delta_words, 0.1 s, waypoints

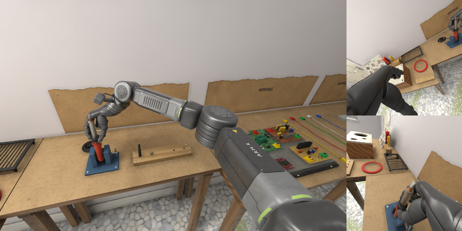R -269 401 450, -16 93 -34, -91 0 42, 26, tips 15 26 124, 24 66 126, 6 67 125, -10 40 66, -21 39 60. L -529 168 -41, 0 100 0, 51 0 -86, 96, tips 15 12 123, 21 -106 124, 4 -106 125, -13 -107 122, -28 -104 102. Base. Head -31 28. Camera 560, 3 54 84, 100 -5 0

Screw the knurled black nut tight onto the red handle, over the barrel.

R right 1 down 1 cw 17 close 16t502512497i499494498m500494498r500500497l500500497 L right 0 tipaway 0 B500500500 E504500
